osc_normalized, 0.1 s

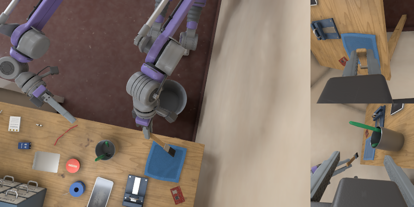R 692 -265 172, 51 82 -26, 3 -32 -95, 80. L 686 -8 139, 49 12 -86, -87 15 -47, 15. Camera 659 15 932, -10 -3 -99, -20 98 -1

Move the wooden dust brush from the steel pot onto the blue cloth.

[0.000, 0.000, 0.000, 0.000, 0.000, 0.000, -1.00, 0.018, 0.028, -0.050, 0.088, 0.020, -0.069, 1.00]
